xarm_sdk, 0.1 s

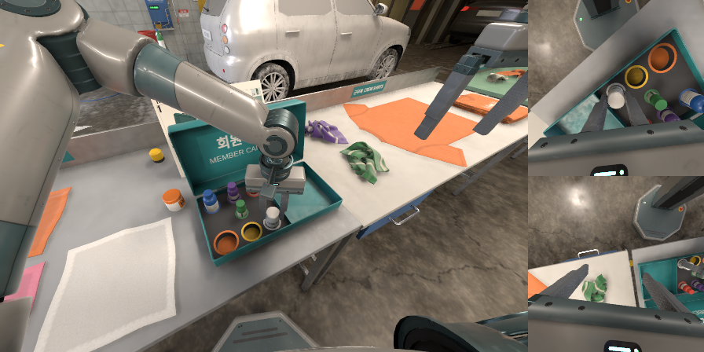R 410 -440 1161, 0 0 -100, 0 100 0, 128. L 408 -70 921, 0 0 -100, 18 98 0, 39. Base. Head -7 45. Camera 135 -12 1350, 70 -8 -71, -12 -99 0
right.set_servo_cartesian([410.3, -440.2, 1160.8, 179.9, -0.1, -180.0])
right.set_gripper_position(850)
left.set_servo_cartesian([408.0, -69.8, 921.1, 179.9, -0.1, 169.4])
left.set_gripper_position(259)
base.move(0.0, 0.0, 0.0)
head.move(-6.9, 44.7)

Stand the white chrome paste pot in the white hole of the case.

right.set_servo_cartesian([410.2, -440.0, 1160.9, 179.9, -0.1, -180.0])
left.set_servo_cartesian([408.1, -69.6, 910.3, 180.0, 0.0, 169.4])
left.set_gripper_position(236)
